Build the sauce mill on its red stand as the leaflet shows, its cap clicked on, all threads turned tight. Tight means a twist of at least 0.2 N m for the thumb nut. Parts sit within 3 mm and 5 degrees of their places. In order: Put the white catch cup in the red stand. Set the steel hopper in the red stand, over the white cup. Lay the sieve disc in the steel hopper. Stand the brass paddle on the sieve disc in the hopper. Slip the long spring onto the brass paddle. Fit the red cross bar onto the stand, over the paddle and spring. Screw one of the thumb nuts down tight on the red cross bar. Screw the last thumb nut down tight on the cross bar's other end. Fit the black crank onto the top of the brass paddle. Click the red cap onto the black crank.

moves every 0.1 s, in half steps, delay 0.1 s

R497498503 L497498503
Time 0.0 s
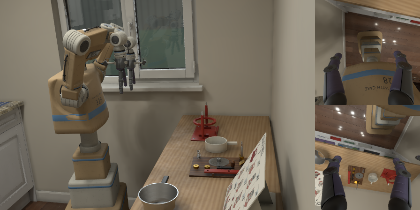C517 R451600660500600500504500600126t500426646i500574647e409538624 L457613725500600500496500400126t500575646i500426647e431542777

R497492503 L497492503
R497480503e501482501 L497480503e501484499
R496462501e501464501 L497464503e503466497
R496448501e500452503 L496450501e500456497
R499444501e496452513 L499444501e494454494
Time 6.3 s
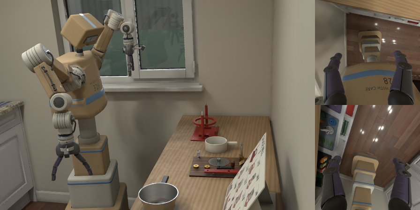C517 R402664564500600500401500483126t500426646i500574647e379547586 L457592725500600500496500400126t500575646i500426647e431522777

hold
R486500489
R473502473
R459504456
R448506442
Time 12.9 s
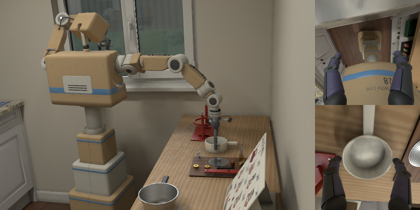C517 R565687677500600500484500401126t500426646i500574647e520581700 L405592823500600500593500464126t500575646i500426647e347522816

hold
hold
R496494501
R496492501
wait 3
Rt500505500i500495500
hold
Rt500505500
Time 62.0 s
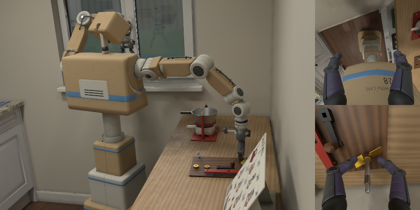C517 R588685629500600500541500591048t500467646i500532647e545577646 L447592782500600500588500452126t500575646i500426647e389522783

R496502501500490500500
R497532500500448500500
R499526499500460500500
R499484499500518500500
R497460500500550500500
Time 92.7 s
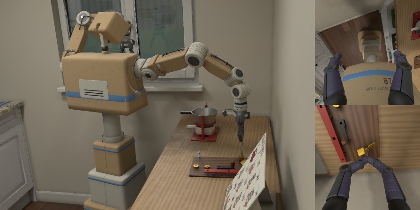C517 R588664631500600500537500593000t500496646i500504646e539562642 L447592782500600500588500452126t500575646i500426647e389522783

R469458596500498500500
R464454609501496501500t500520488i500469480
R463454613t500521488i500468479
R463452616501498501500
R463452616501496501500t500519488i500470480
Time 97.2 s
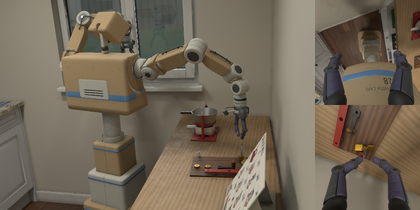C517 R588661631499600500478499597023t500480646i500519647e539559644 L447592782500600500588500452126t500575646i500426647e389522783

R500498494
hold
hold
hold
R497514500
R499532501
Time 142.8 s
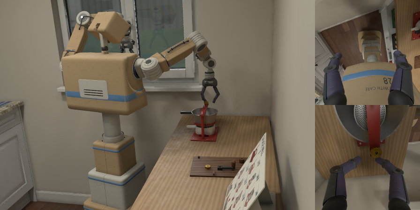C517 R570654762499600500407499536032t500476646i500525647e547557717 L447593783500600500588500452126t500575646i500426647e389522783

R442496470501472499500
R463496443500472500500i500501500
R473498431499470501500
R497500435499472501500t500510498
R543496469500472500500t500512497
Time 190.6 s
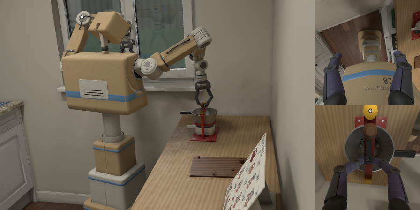C517 R558652736506600499404506526015t500486645i500518646e550550691 L447592783500600500588500452126t500575646i500426647e389522783

R503498500497500503500
R501500499496500507500
R499500499494500508500
R496500499494500508500
R496498499497500506500
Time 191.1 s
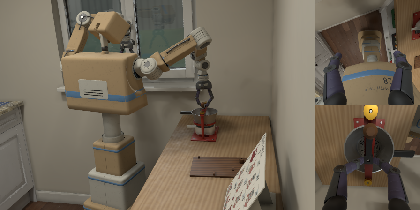C517 R559652736501600496403502526015t500486645i500518646e550551693 L447592782500600500588500452126t500575646i500426647e389522783

hold
hold
hold
hold
R497508500499500501500
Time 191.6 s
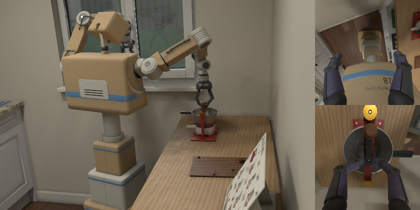C517 R558652736499600495403500526015t500486645i500518646e550551694 L447592782500600500588500452126t500575646i500426647e389522783

R496516499
R496512499500500503500
hold
hold
Rt500519491i500470485
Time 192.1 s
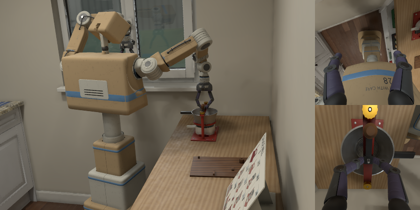C517 R558655736497600495403499526015t500486645i500518646e551552695 L447592782500600500588500452126t500575646i500426647e389522783

Rt500507498i500489497
Rt500499500i500501500
Rt500497500i500503500
Rt500495500i500504500
Rt500492500i500505500
hold
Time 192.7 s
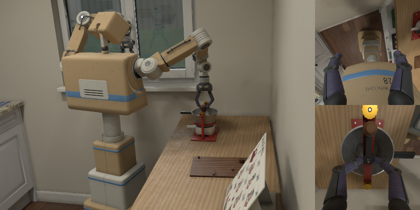C517 R558655736497600495403499526023t500481645i500521646e551552695 L447592782500600500588500452126t500575646i500426647e389522783

Ri500502500
R496494499
R496478499
R499458496
R503438486t500503500i500494499
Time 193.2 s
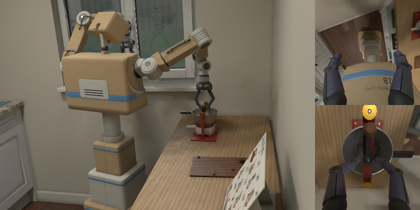C517 R558653735498600495403499526032t500476645i500524646e551551694 L447592783500600500588500452126t500575646i500426647e389522783

R507426468t500499500i500500501
R520440432500502500500t500504499i500492498
R534466398501502499500t500499501i500501501
R540498384t500500501
R541522383e493526414
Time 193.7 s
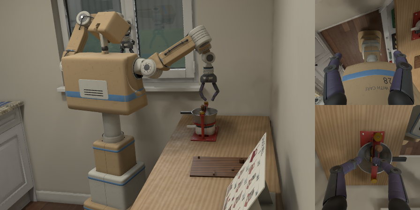C517 R563640722498600496404499527025t500478645i500519646e548547677 L447592783500600500588500452126t500575646i500426647e389522783

R539540386499502499500i500502500e490528428
R536548388e489530432
R536552388e488526442
R537554387499500496500e486514458
R539554386
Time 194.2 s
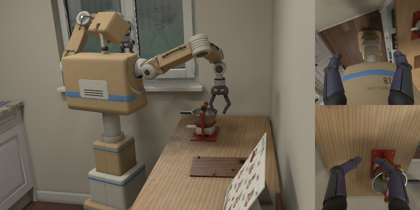C517 R574652690498600498404498527029t500477646i500523647e545555656 L447592783500600500588500452126t500575646i500426647e389522783

R539552388500502497500
R539552388
R537550390
R537550390500500497500
R537552390501502496500
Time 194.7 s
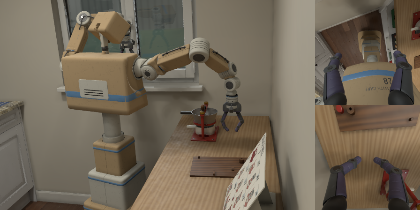C517 R585666661498600498404499528029t500477646i500523647e543559650 L447592782500600500588500452126t500575646i500426647e389522783

R537552390
R536550394
R533544403500500497500
R529540415
R520532438
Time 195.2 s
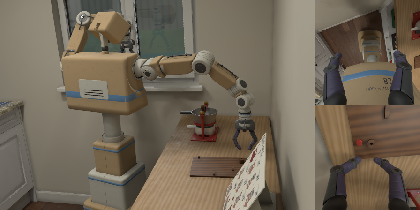C517 R595680634499600500404499529029t500477646i500523647e548574650 L447592782500600500588500452126t500575646i500426647e389522783

R513524459
R506512480
hold
hold
hold
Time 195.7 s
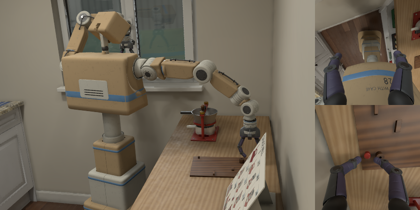C517 R597685627500600500404500529029t500477646i500523647e549585651 L447592783500600500588500452126t500575646i500426647e388522783

hold
R497508500
R496522501
R496528501501500499500
R497524500
R494518503
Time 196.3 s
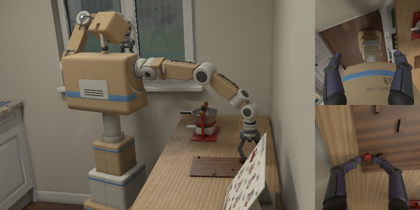C517 R598689626500600500404500529026t500477646i500520645e549588652 L447592783500600500588500452126t500575646i500426647e389522783

Ri500507503
Ri500510504
Ri500512504
Rt500505500i500504504
Ri500501503
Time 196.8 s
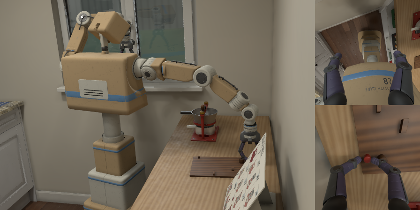C517 R598690626500600500404500529022t500477646i500515644e550590652 L447593782500600500588500452126t500575646i500426647e389522783

Rt500505500i500500503
Rt500505500i500505502
Rt500506498i500497499
Ri500496499
R494502503t500507498i500494499
R494486506t500507498i500495499
R493468510
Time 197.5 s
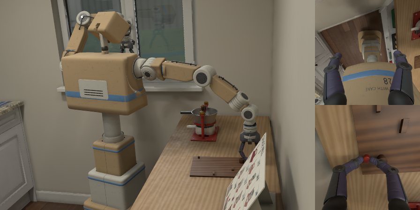C517 R598690626500600500404500529013t500482646i500512645e549590652 L447592782500600500588500452126t500575646i500426647e389522783

R484448530i500493498
R474438554t500504499
R466436582t500504499i500495499
R469450579t500501502i500501503
R481472547t500501502
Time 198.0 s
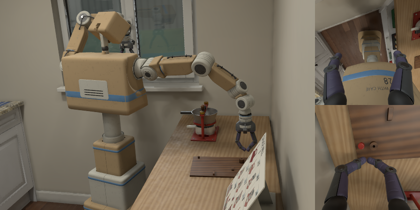C517 R595681634501600500404501529000t500489644i500506644e547573648 L447592782500600500588500452126t500575646i500426647e388522783

Rt500502501i500500502
Rt500504500i500497501
Ri500499500
Rt500506498i500491496
R496496499500504500500t500507496i500489494
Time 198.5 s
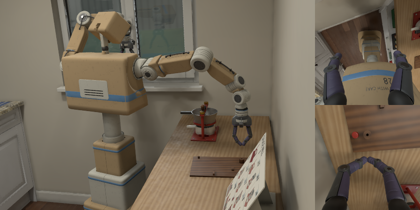C517 R592676643500600500404500529000t500492646i500507647e546569648 L447592782500600500588500452126t500575646i500426647e389522783

R500500492500516500500t500500498i500497497
R503506483500532500500t500489500i500510500
R507510476500550500500t500484501i500517501
R510514468500564500500i500517501
R511516460501576499500i500511501
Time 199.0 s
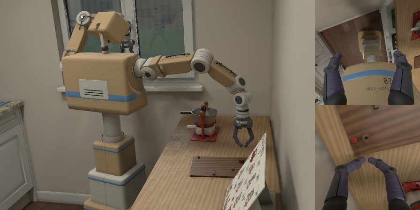C517 R593678640500600500413500550011t500484646i500512646e546572648 L447592782500600500588500452126t500575646i500426647e389522783

R513518456501584499500
R511516460500580500500
R510516468499568501500
R507514476499550499500
R504510484499532499500
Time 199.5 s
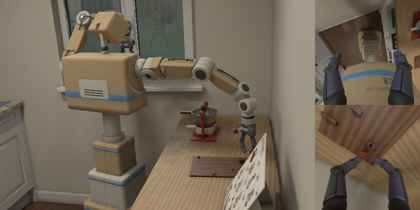C517 R597683630499600500464500593029t500477646i500523647e548583650 L447592782500600500588500452126t500575646i500426647e389522783

R500504492500516500500
hold
hold
hold
R496508501
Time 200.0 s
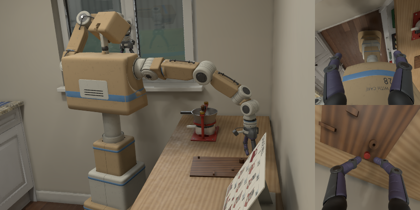C517 R598685628500600500479500598029t500477646i500523647e549586651 L447592782500600500588500452126t500575646i500426647e388522783

R497522500
R499528499499500499500
R497524500
R494512500
hold
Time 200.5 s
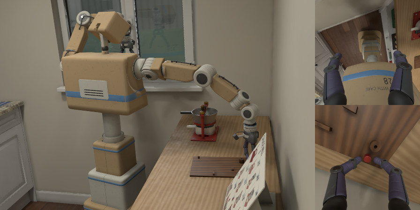C517 R598691628500600500478500598029t500477646i500523647e550590652 L447592782500600500588500452126t500575646i500426647e389522783

hold
hold
hold
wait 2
R496494504
hold
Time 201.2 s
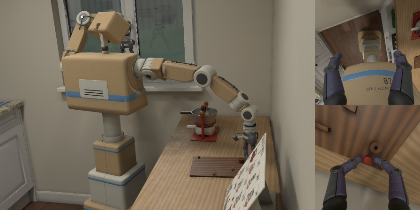C517 R598692627500600500479500598029t500477646i500523647e550591652 L447592782500600500588500452126t500575646i500426647e389522783

R494494503
hold
R496494501
Rt500506500i500495500
hold
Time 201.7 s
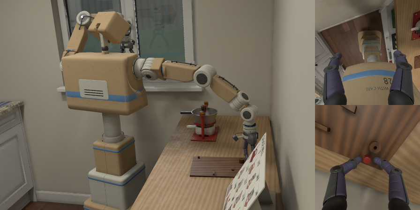C517 R598692628500600500479501598029t500477646i500523647e550590652 L447592782500600500588500452126t500575646i500426647e389522783

Rt500506500i500495500
Rt500506500i500495500
Rt500506500i500495500
Rt500502499i500498499
Rt500506497i500490496
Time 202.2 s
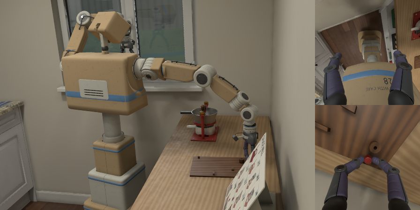C517 R598691628500600499479501598017t500485647i500518647e550590652 L447592782500600500588500452126t500575646i500426647e389522783

Rt500512494i500481492
Rt500515493i500477489
Ri500478490
R496486501i500478490
R496468501
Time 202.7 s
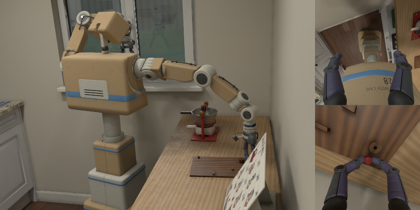C517 R598691628500600499478501598014t500486646i500516646e550590652 L447592782500600500588500452126t500575646i500426647e389522783

R490452516501498499500
R481440538501492499500
R471440565501486501500
R464440589500480503500
R459442603499478501500
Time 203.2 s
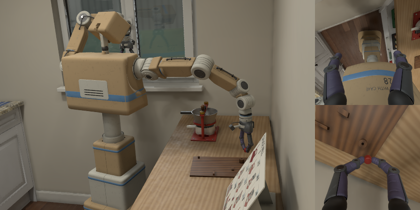C517 R594679638501600500472500596014t500486646i500516646e546578647 L447592782500600500588500452126t500575646i500426647e389522783

R457442607500476500500
R459446606501476501500
R459446606501476501500
R457446607501478501500
R457446610501478501500
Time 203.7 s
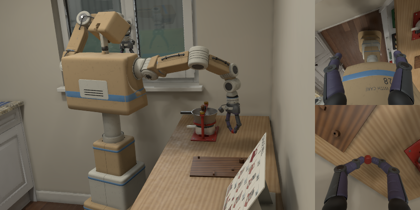C517 R584664666502600499451501587014t500486646i500516646e541567643 L447592782500600500588500452126t500575646i500426647e389522783

R459446609500476503500e520502526
R460446607500476503500e525492540
R459446609501478501500e525480551
R457446607501478501500e524468561
R459444609503476503500e515444572
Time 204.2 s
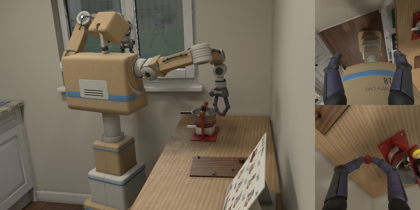C517 R575651694501600499434502575014t500486646i500516646e546564651 L447593783500600500588500452126t500575646i500426647e389522783

R460444610503476503500e505424585
R456456614501476501500e502430596
R454474619503474500500e502452602
R459494612504476501500e505476596
R463508599504480501500e505492588
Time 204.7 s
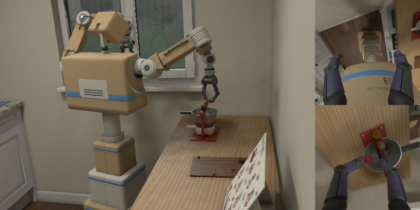C517 R565641720501600498420502560014t500486646i500516646e548548674 L447592783500600500588500452126t500575646i500426647e389522783

R471514576504484501500e504500569
R479514555504488501500
R489508534504492501500
R494504514
hold
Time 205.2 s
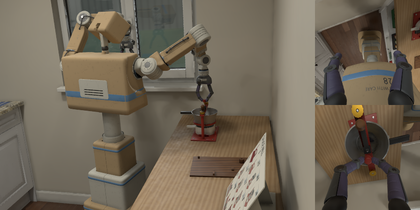C517 R559645739500600500413500549014t500486646i500516646e548547691 L447592783500600500588500452126t500575646i500426647e389522783

hold
R497496500
R496496496
R494498486501500499500
R492502480503500500500
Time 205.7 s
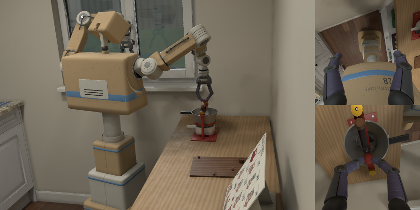C517 R559645738500600500413500549014t500486646i500516646e549547691 L447592783500600500588500452126t500575646i500426647e389522783

R490504482503500500500
R493504487503500500500
R496504493
R496508496
R497512497
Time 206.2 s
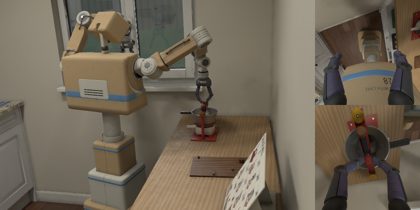C517 R558647735500600503413499549014t500486646i500516646e550549686 L447592782500600500588500452126t500575646i500426647e389522783

R497512497
R496510499
R496508499
R497502500
hold
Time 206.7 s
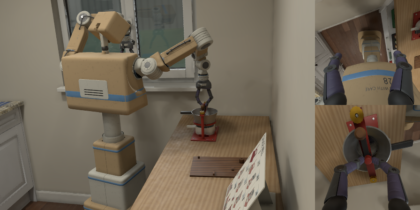C517 R558651735500600502413499549014t500486645i500516646e551551687 L447592782500600500588500452126t500575646i500426647e389522783

hold
R499502499t500521490i500468484
R499506499t500525486i500463478
R497508500t500526486
R496510499i500463478
R497512497t500525487
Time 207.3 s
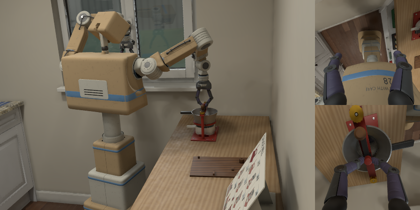C517 R558651735500600503413499549012t500487645i500515645e551551687 L447592782500600500588500452126t500575646i500426647e389522783

R497516497
R497518497
R497516497
R499514496
hold
hold
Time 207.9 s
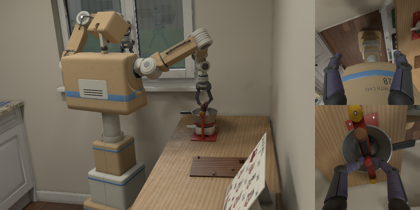C517 R558652735500600503413499549011t500487645i500515645e551552688 L447592782500600500588500452126t500575646i500426647e389522783

R499506496
R499500496
R497492497
R497484497t500519491i500471486
Rt500507497i500490496
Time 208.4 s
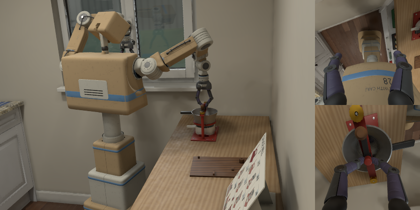C517 R558652735500600503413499549012t500487645i500515645e551551687 L447593783500600500588500452126t500575646i500426647e389522783

R494490497t500499500i500501500
Rt500497500i500503500
Rt500496500i500504500
hold
Rt500497500
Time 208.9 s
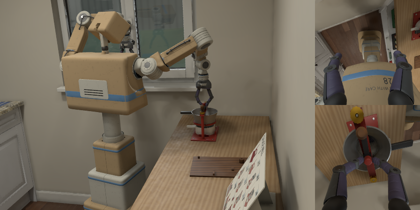C517 R558650735500600503413499549018t500483645i500518646e551551686 L447592783500600500588500452126t500575646i500426647e389522783

Rt500497500
R497494500t500496500i500502500
R496480501497500500500t500497501
R496468504496500499500i500502501
R494476503
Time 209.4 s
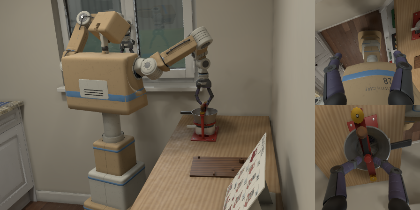C517 R558649735500600502413499549026t500478645i500521646e550550687 L447592782500600500588500452126t500575646i500426647e389522783

hold
R497496497
R499496499t500506500i500494500
Rt500505500i500495500
Rt500508497i500488496
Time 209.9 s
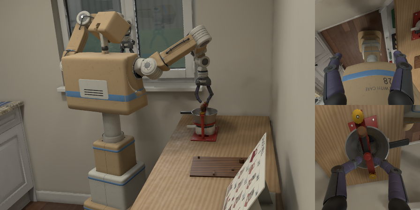C517 R558646735500600501413500549026t500479646i500522647e549548688 L447592782500600500588500452126t500575646i500426647e389522783

Rt500505500i500495500
Rt500504500i500496500
Ri500499501
Rt500503501i500496501
Rt500509496i500486494
